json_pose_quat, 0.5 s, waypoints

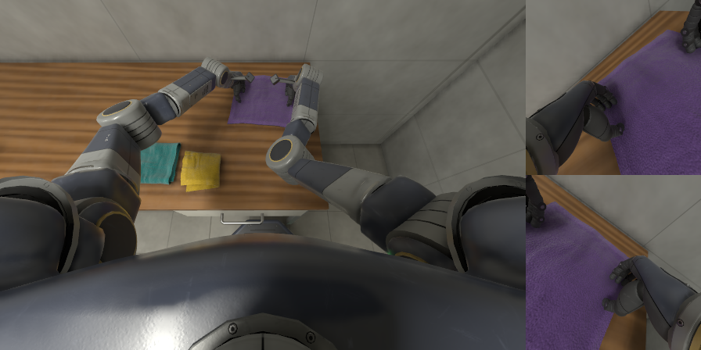R 685 -111 821, 2 9 -100, 100 -2 2, 41, tips 15 19 124, 21 75 126, 4 75 125, -12 75 122, -28 78 109. L 704 96 821, 0 -9 -100, -99 16 -1, 41, tips 15 -19 124, 21 -75 125, 4 -75 125, -12 -75 121, -28 -78 109. Base. Head 0 69. Camera 91 0 1446, 36 0 -93, 0 -100 0
{"right": {"position": [0.685, -0.111, 0.821], "rotation": [0.025, -0.713, -0.700, -0.037], "gripper": 0.041, "thumb": [0.015, 0.019, 0.124], "index": [0.021, 0.075, 0.126], "middle": [0.004, 0.075, 0.125], "ring": [-0.012, 0.075, 0.122], "little": [-0.028, 0.078, 0.109]}, "left": {"position": [0.704, 0.096, 0.821], "rotation": [0.030, 0.646, -0.762, 0.035], "gripper": 0.041, "thumb": [0.015, -0.019, 0.124], "index": [0.021, -0.075, 0.125], "middle": [0.004, -0.075, 0.125], "ring": [-0.012, -0.075, 0.121], "little": [-0.028, -0.078, 0.109]}, "base": [0.000, 0.000, 0.000], "head": [-0.001, 1.201]}

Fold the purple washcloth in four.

{"right": {"position": [0.685, -0.110, 0.813], "gripper": 0.042, "thumb": [0.015, 0.018, 0.124]}, "left": {"position": [0.704, 0.096, 0.814], "thumb": [0.015, -0.019, 0.125], "ring": [-0.012, -0.076, 0.121], "little": [-0.028, -0.077, 0.109]}, "head": [0.000, 1.199]}
